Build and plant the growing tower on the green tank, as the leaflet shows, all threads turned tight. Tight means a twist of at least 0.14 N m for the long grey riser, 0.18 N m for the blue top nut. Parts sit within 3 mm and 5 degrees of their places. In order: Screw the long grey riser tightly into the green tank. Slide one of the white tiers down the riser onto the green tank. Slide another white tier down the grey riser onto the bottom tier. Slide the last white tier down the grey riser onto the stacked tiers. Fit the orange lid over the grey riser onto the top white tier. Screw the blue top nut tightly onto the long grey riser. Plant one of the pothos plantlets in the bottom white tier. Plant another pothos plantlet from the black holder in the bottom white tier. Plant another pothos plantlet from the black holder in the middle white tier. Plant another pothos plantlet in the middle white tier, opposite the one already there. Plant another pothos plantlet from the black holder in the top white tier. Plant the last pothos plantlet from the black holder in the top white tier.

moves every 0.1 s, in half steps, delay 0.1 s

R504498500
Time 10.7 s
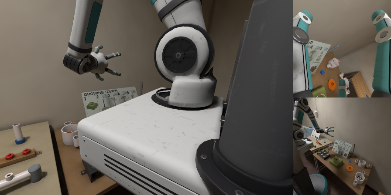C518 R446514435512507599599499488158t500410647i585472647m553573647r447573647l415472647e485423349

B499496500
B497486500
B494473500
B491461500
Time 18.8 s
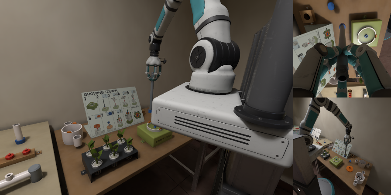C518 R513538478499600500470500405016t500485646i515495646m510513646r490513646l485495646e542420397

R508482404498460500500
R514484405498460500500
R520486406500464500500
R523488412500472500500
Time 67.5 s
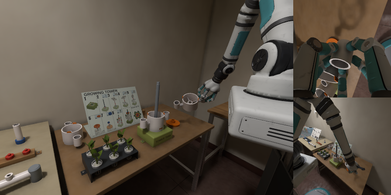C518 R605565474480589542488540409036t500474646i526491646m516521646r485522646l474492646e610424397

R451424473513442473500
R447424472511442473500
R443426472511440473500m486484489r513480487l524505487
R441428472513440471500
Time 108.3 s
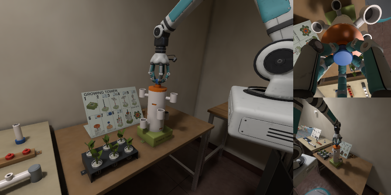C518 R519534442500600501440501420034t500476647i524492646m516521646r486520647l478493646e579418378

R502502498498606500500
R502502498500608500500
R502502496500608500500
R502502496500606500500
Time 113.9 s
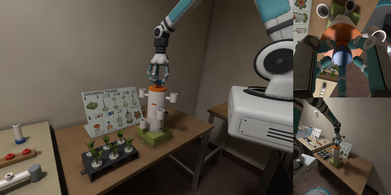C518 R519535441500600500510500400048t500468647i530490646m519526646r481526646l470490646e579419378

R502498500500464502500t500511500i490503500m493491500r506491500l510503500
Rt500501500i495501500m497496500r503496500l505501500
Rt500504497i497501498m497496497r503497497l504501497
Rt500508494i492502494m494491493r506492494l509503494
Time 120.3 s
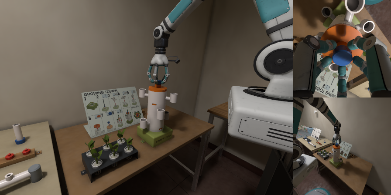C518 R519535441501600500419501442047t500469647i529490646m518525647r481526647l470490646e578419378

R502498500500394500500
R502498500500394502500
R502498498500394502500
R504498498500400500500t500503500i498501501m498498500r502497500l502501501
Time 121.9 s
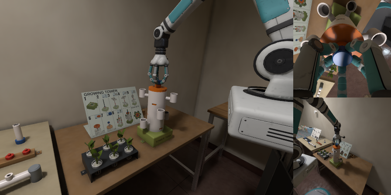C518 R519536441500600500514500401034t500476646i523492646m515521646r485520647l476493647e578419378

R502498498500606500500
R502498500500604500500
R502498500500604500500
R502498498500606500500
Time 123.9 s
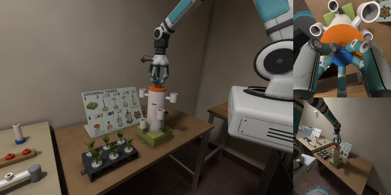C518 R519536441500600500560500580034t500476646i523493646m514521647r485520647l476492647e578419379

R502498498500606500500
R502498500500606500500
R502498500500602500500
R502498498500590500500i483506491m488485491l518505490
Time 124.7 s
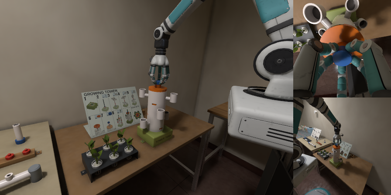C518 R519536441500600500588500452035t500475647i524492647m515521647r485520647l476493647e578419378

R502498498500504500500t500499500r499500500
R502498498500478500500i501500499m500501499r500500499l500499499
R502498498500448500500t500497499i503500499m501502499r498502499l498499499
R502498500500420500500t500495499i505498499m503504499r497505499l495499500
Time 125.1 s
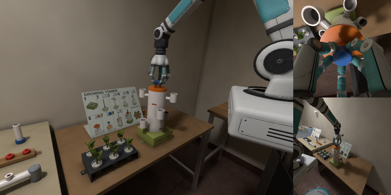C518 R519536441500600500588500453039t500473647i525492647m515523647r483521647l475492647e578419378

R502498500500402502500i505498500m503503500
R504500500500396502500t500498500i503498500r499503500l497499500
R504500500500394500500
R502498500500394500500m501500500
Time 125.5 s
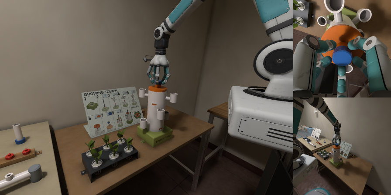C518 R519536441499600500600501509047t500469646i530491646m518526646r481525646l470491647e579419378

R502498498500394500500
R502498498500394500500
R502498498500394500500
R502498500500394500500
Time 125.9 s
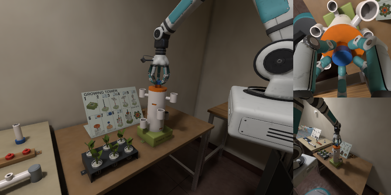C518 R519536441500600500556500583048t500469646i530490646m519526646r481526646l470490646e578419379

R502498500500392500500
R502498500500392500500
R502500500500394500500
R502500500500394500500
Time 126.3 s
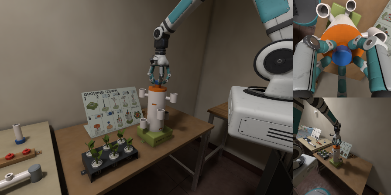C518 R519536441500600500489500599048t500469646i530490646m519526646r481526646l470490646e578419379

R502498498500394500500
R502498498500394500500
R504498500500396500500t500501500i499500500m499499500r501499500l501500500
R504498500500412500500t500504500i496501500m497496500r503496500l505502500
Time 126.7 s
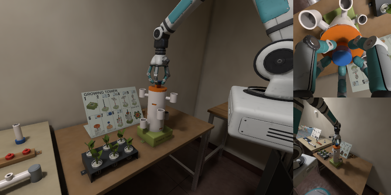C518 R519536441500600500415500553048t500469646i530490646m519526646r481526646l470490646e578419378

R502498500500432500500t500508500i493502500m495493500r505494500l508503500
R502498498500462500500t500510500i490503500m494492500r506492500l510503500
R502498498500486500500i492503500
Rt500503497i496502497m497494496r503496497l506502496
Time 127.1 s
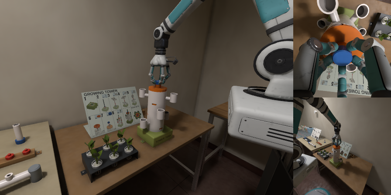C518 R519536442500600500400500507038t500474646i526491646m516522647r484522646l475492647e578419378

Rt500507494i490503493m493488492r507490492l512504492
R502500500500506500500t500511493i485505490m490484489r510486490l517506489
R502498500500526500500i486505492m491486491r509488492l516505491
R502496498500552500500i487505493
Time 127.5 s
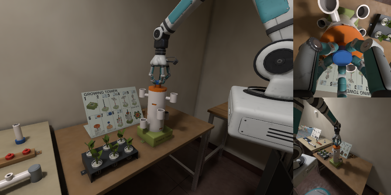C518 R519536441500600500400500504035t500474646i524492646m515521646r485520646l476492646e578419379

R502496498500576500500
R502496500500594500500
R502496500500602500500
R502496498500602500500
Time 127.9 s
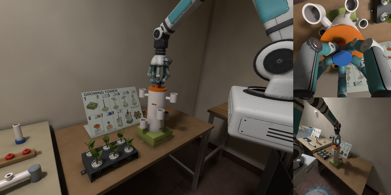C518 R519536441501600500412501547034t500475645i524491645m515520646r486520645l476493646e578419379

R502496498500602502500
R502496500500602502500
R502496500500602500500
R502496498500602500500
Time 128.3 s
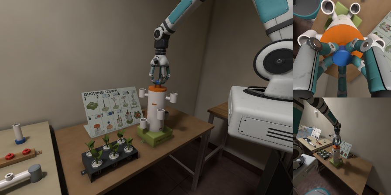C518 R519536441500600499478501598034t500475645i524491645m515520646r486520645l476493646e578419379

R502496498500604500500
R502496500500604500500i487506493r507488493l516503492
R502498500500602500500
R502496500502600500500
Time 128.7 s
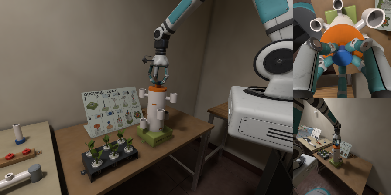C518 R519536441500600499552501585034t500475645i524491645m515520646r486520645l476493646e578419379

R502496500500586500500i488508493m489488492l516502492
R502496500500566500500i488510493r505487494l517500492
R502496500500538500500i489511493m487490492r503485493l518497492
hold
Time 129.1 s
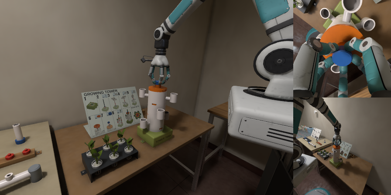C518 R519537441500600499592501539034t500475645i523489645m517518645r489522645l476496646e578419379

R502496500500504500500i489513493m486491492r501484493l518496492
hold
Ri490514493m485491492l518495492
Rr501483493l516502492
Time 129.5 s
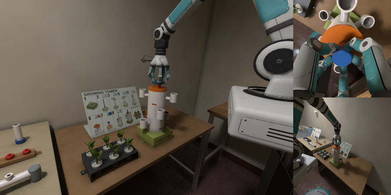C518 R519536441500600499594500534034t500475645i522489645m517519645r488522645l477491646e578419379

hold
Ri490513493r501482493l515505492
R504494498
hold
Ri490513493r501481492l515506492
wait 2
Rt500505497i495505497m493495496r502491496l508503496
Rt500501500i499500500m500499500r501500500l501500500
Rt500499500i501500500m500501500r500501500l499500500
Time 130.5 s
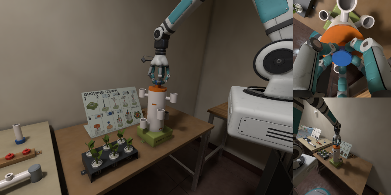C518 R519536441500600500594500534034t500475645i523490645m516520645r486521646l477490645e578419379

Rm500501500l499500500
Rt500499499i500501499r499500499
Ri500501499m500500499r499501499l499500499
Rr499501500
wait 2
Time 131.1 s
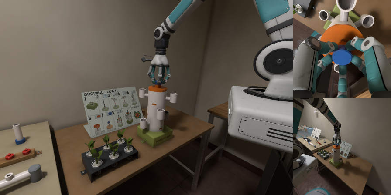C518 R520536441500600500594500533039t500473645i526489645m517521645r485524646l475489645e579419378

hold
hold
R502500500i499502499
hold
R502500498
Ri499501500
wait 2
R502494500t500496501i504499501m503504501r497503501l495499501
R502486500t500495501i506499501m504506501l494499501
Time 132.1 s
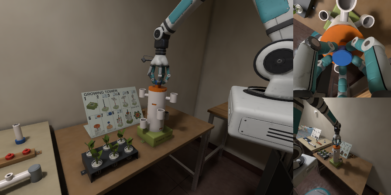C518 R519536441500600500594500533039t500473645i526490645m517521645r485524646l475489645e578419379

R504476500t500494501i508499501m503506501r496503500l494500501
R502466498t500497501i504500501m501503501r498502500l497501501
R493464487502494502500t500495500i504499500m502504500r496504500l495500500
R481468472506484505500t500495500i504499500l495499500
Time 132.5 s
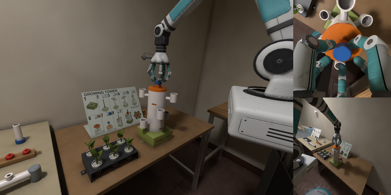C518 R520532441500600500594500533050t500467646i532489646m520527646r481526646l469489646e580418377

R461476448511458507500t500496500m502503500r497503500
R444484426517430510500
R435508415517410510500
R432534416517402506500
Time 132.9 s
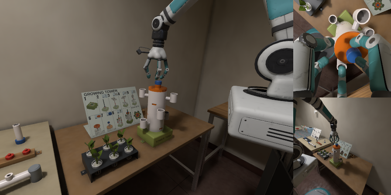C518 R511527431494600507580501560059t500463646i536488646m522530646r478530646l465488646e583415369

R438562423514404501500
R445582430512408497500
R452594439509414493500
R458598441507420491500
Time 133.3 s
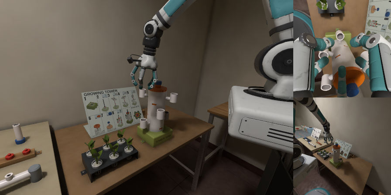C518 R497539414486598511521492598059t500463646i536488646m522530646r478530646l464488646e577417367

R464602442505424490500
R470602443503426490500
R474604443503430490500
R478604445503436490500
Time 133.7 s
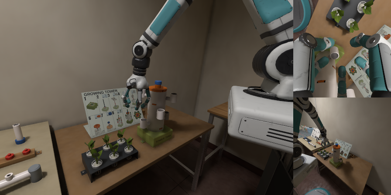C518 R488561401489599508462489592059t500463646i536488646m522530646r478530646l464488646e560425370

R483604454501448492500
R487598466499462492500
R494576483498480496500
R501548494498492498500
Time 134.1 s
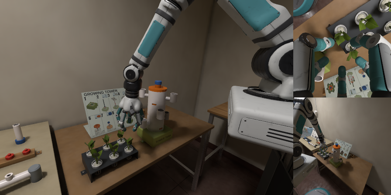C518 R484581391493600506431491572059t500463646i536488646m522530646r478530646l464488646e543437371

R504520500
hold
R502498500
hold
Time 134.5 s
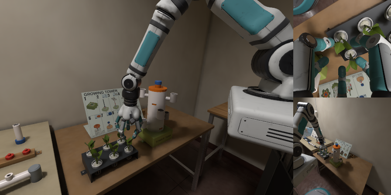C518 R483591390495600504426493567059t500463646i536488646m522530646r478530646l464488646e539442372

R502500500
R504514502
R504532502500502502500
R504554502
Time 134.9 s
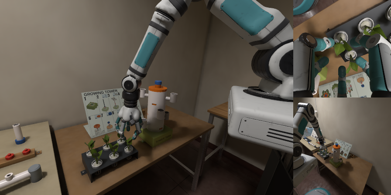C518 R483593390495600504426493567059t500463646i536488646m522530646r478530646l464488646e538443372

R504568502t500501500i499500500m499499500r501499500l501501500
R504568500t500504500i496501500m497497500r502497500l504502500
R502558500
R502542500t500502499i497501499m498497499r502497499l503501499
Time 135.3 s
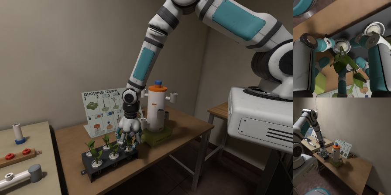C518 R483607390495600504427493568055t500465646i534489646m521529646r479529646l466489646e531452374

R502526500t500505498i492503497m495493497r505493497l508502497
R504514500t500502500i498501500m499498500r501499500l502500500
R502508500t500505501i497501501m498497501r502497501l503501501
R502506500t500506502i496501502m497496502r503496502l504502502
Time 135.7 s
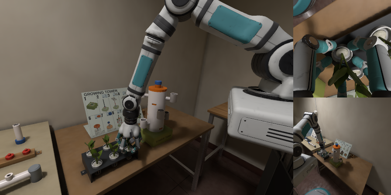C518 R483613390495600504427493568045t500469645i529491645m517524645r482524645l472491645e528458375

Rt500509501i491503501m495493501r505493501l508503501
Rt500501499i497501499m498497499r502498499l503501499
R502502502t500504497i495502496m495493495r504494496l506502496
Rt500507495i491503494m493490493r507491493l510503494
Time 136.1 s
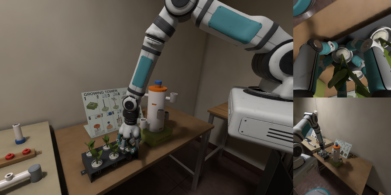C518 R483614390495600504427493568041t500472647i526491647m517523648r483523647l473491647e528458375

Rm493491494r506492495
R502498500i492503497l509503496
R502492500t500506497i493503497
R502482500m493492496
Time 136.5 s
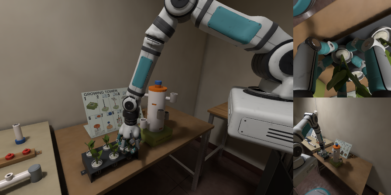C518 R483614390495600504427493568039t500472646i526491645m516522646r483522646l474491646e528459375

R502462500
R504446500
R506440499
R510440501500508500500
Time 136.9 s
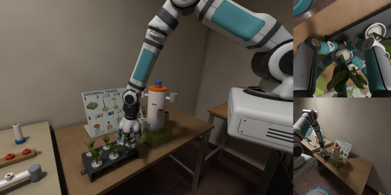C518 R484605390494600505427493568039t500472645i526491645m516522646r483522645l474491646e531453374

R522436504500534498500
R533428514500562496500
R533420532500582496500
R527418549502596496500
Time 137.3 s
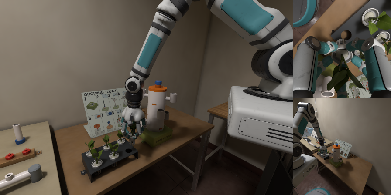C518 R487593391497600506446493584039t500472645i526491645m516522646r483522645l474491646e539442373

R521424567502602496500
R516432578504604496500
R515442584508604497500
R517450582510600497500
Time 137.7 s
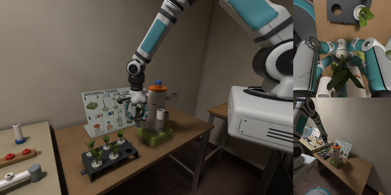C518 R492577405504600507516492598039t500472645i526491645m516522646r483522646l474491646e548434376

R522462575510588499500
R525474565510570499500
R521496545506542499500
R515514526504516500500
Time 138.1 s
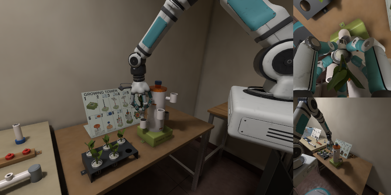C518 R497568422512599509575485564039t500472645i526492645m516522646r483522645l474491646e552433381

R513528513
R511530507
R508520503m492492496l510503496
hold
